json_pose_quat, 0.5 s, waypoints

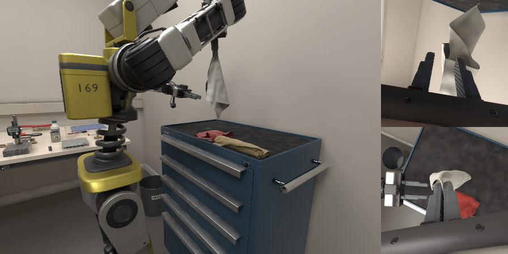R 503 77 791, 39 31 -86, 62 -79 0, 2. L 457 161 578, 38 -90 -22, 92 39 -1, 31. Base. Camera -117 -626 614, 55 81 -20, 83 -56 0
{"right": {"position": [0.503, 0.077, 0.791], "rotation": [0.085, -0.913, -0.315, -0.246], "gripper": 0.002}, "left": {"position": [0.457, 0.161, 0.578], "rotation": [0.518, 0.430, 0.653, -0.348], "gripper": 0.031}, "base": [0.000, 0.000, 0.000]}

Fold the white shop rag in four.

{"right": {"position": [0.503, 0.078, 0.791], "rotation": [0.086, -0.913, -0.315, -0.244], "gripper": 0.003}, "left": {"position": [0.474, 0.123, 0.568], "rotation": [0.534, 0.450, 0.590, -0.406]}}
